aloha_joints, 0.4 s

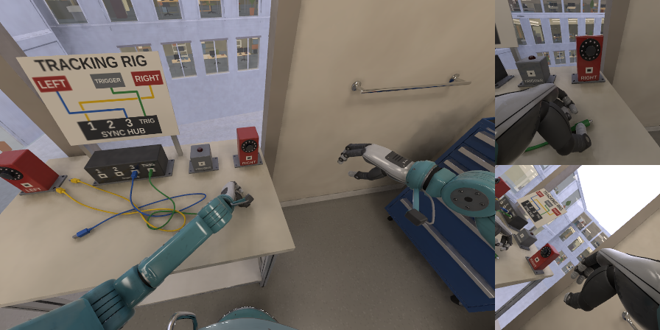R joints -3 56 8 126 69 -37 -15, 468 -283 217, 52 24 -82, 65 51 56, 29, tips 15 25 124, 24 69 125, 6 69 125. L joints 21 12 -46 100 -10 -60 92, 499 10 20, 27 -56 -79, -90 -44 0, 13, tips 17 -27 106, 18 -67 108, 6 -43 74. Torso joints 364. Base. Head 0 46. Camera 130 0 572, 69 0 -72, 0 -100 0
[0.369, 0.209, -0.799, 1.737, -0.180, -1.049, 1.612, 0.13, 0.017, -0.027, 0.106, 0.018, -0.067, 0.108, 0.006, -0.043, 0.074, -0.058, 0.976, 0.148, 2.204, 1.213, -0.646, -0.254, 0.30, 0.015, 0.025, 0.124, 0.024, 0.069, 0.125, 0.006, 0.069, 0.125, 0.364, 0.000, 0.000, 0.000, 0.001, 0.802]

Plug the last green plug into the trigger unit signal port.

[0.357, 0.195, -0.805, 1.661, -0.213, -0.975, 1.637, 0.14, 0.016, -0.027, 0.107, 0.017, -0.067, 0.108, 0.006, -0.044, 0.074, -0.058, 0.976, 0.149, 2.203, 1.214, -0.646, -0.255, 0.30, 0.015, 0.025, 0.124, 0.024, 0.068, 0.125, 0.006, 0.069, 0.125, 0.364, 0.000, 0.000, 0.000, 0.002, 0.802]
